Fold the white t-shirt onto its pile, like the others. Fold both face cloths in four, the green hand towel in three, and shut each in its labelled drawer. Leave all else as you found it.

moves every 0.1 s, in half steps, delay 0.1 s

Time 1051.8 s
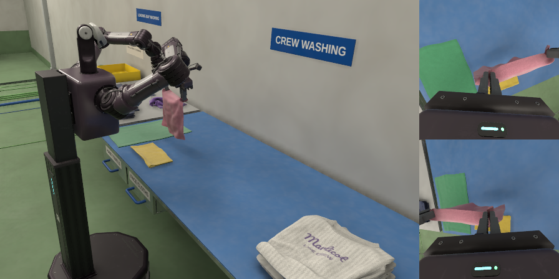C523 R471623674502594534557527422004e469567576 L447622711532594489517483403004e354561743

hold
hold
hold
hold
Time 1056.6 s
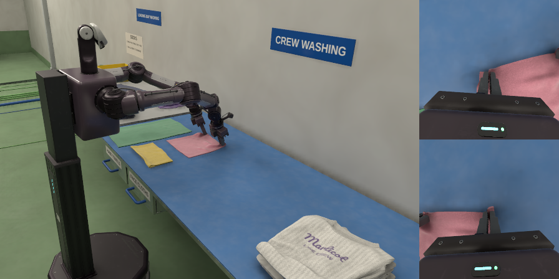C523 R522695702522593530558512419004e480600617 L498695738536593510520503402004e402603726

R499498496498500498540 L494500503502500500540
R498498498498500498533 L494498503502500500537
hold
hold
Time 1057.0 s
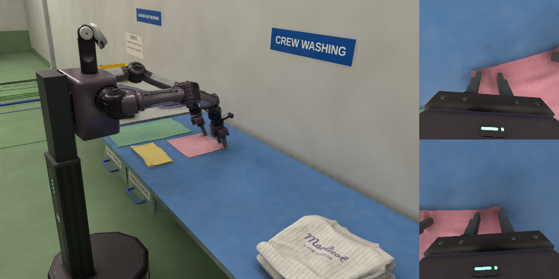C523 R523695702522593529558511419045e480600617 L498695739536593511521503402043e402602726

L496500499
R498498498
hold
R503498493 L491498506
R510496490 L488496512
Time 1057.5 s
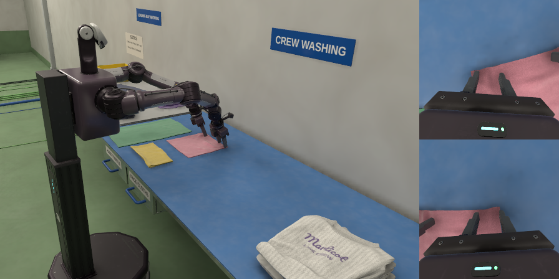C523 R523695702523593529558511419045e480600617 L498695739536593511521504402045e402602726

R512494488502498498500 L487494517
R510492486 L487492517500498500500
R506484487500498500500 L488486512500496500500
R502478489498498500500 L489480508500496498500
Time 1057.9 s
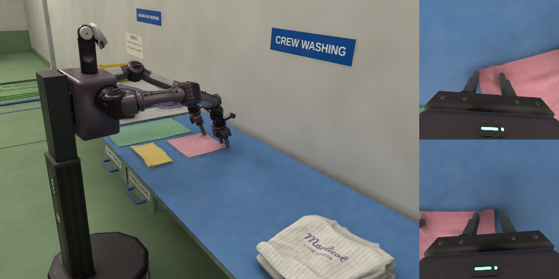C523 R526694699523593530559511420045e481599615 L496694742536593511522504402045e400601729

R501472494500496498500 L491472504498496498500
R497468496500496498500 L491468504498496500500
R497470496 L492470501498496500500
R497478496 L496478499
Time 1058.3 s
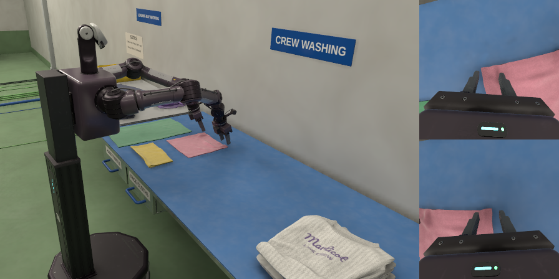C523 R526687697523593530561511421045e481596612 L495687743536593511525502403045e398597731

R496488499 L496490499
L496496499
R498498498
R498498498
hold
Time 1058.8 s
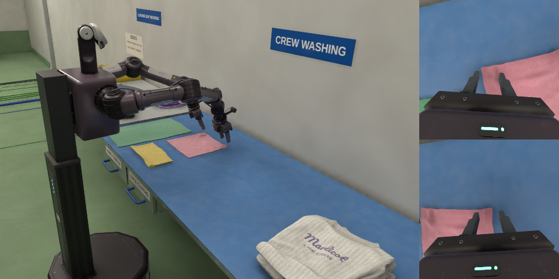C523 R526686697523593530560511421045e481595612 L494686743536593511525502403045e397596731

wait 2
R498498500
hold
R496498501
hold
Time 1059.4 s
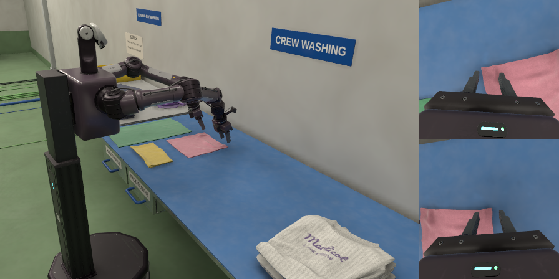C523 R526686697523593530560511421045e481595612 L494686743536593511525502403045e397596731

hold
R493492495498494498500 L491492497498492500500
R490484490496486499500 L487484496494484501500
R487476486493480497500 L481478495490476500500
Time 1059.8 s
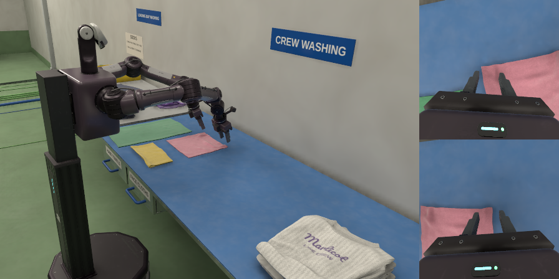C523 R526685697522593530565509424045e481594611 L493685743535593511531500405045e397596732

R483474485491476497500 L476474492488470502500
R481474485491476497500 L476474490486470502500
R481476483491476497500 L478476492486470502500
R483476485491474497500 L478476492488468502500
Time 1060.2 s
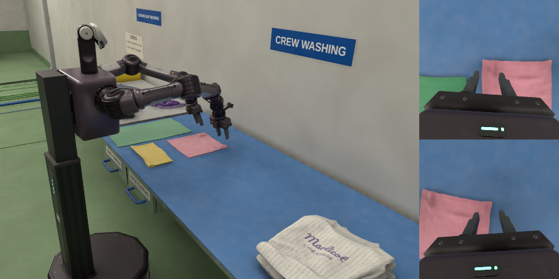C523 R522679693519594527578503437045e480589608 L489679741531595510552492415045e394593734

R483476487491474497500 L478476490488468502500
R481478485492476499500 L478478492486470502500
R481478485491476497500 L480480491486470502500
R483482487491476497500e498496502 L480482489488470502500
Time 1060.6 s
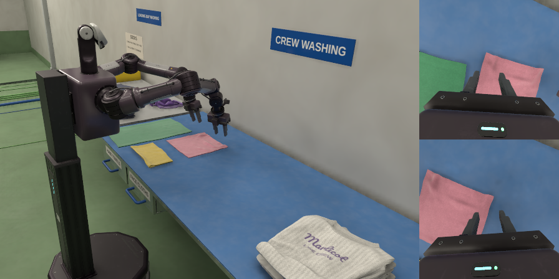C523 R519675690515596525589498454045e479585606 L485675739527596508571485431045e392592736

R483482487491474497500 L480482489488470502500
R481486487491474497500 L482484489487470504500
R482486489491476497500 L482488489487468504500
R484486489492476499500 L482490489491468504500
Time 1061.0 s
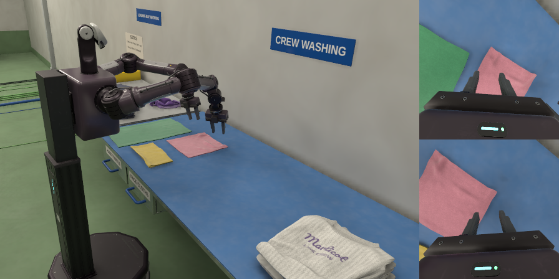C523 R515671687512597521596494472045e479583606 L482671737524597504586481452045e391592737

R484488489492474499500 L482490491492468503500
R482490489492474499500 L482490489493468505500
R482490489492474501500e500504510 L482492489495468507500e510490486
R482492491492474501500e500506510 L484490489495468505500e511482484
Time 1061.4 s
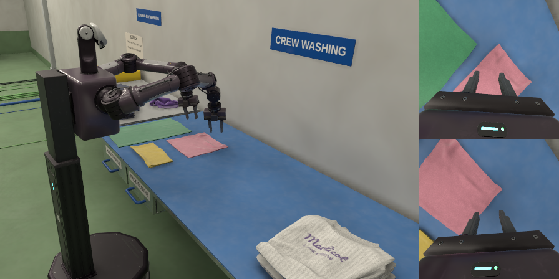C523 R512669685508598517599493493045e478581606 L478670735519598505596483476045e392591736

R482492491492474501500 L484490489495468505500e511484484
R482490491492474499500 L482492489495468507500e513486481
R482490491492474499500 L482492489495468507500e513488481
R480492491492474501500 L484492489495468505500e511488484
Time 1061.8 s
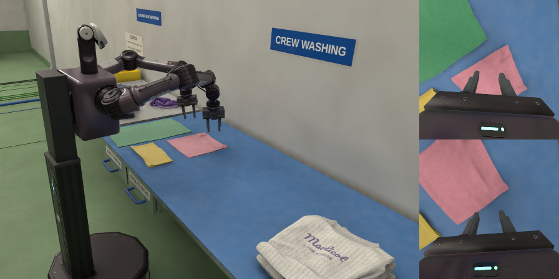C523 R509668683505599513599494511045e477579607 L476668733513599505599487499045e392588734

R483494493492476501500 L486492488495468505500e513488481
R483494493492476501500 L486494488495468507500e515490479
R483492493494474499500 L485494486495468507500e515492479
R483494493494474499500 L485494486495468507500e515492479
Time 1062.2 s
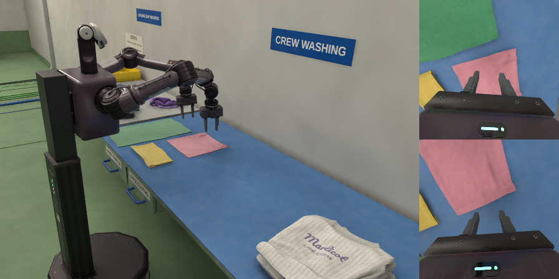C523 R506667682502600508595496531045e476577609 L473667730508600504597492524045e394584732

R483496493492474501500 L485494486495468505500e513490481
R481496495492474501500 L487496486495468505500e511494484
R483496497492476499500 L488498488495470505500e513498483
R485496497494480499500 L490498490497476505500e511498484
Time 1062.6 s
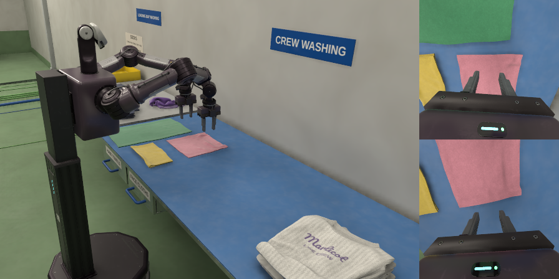C523 R502666681500600503587498549045e474574611 L471666727502600501588497548045e395582729

R489498498496486501500 L490498492499484504500e510500486
L493498495498492502500e507504493
L496500499
hold
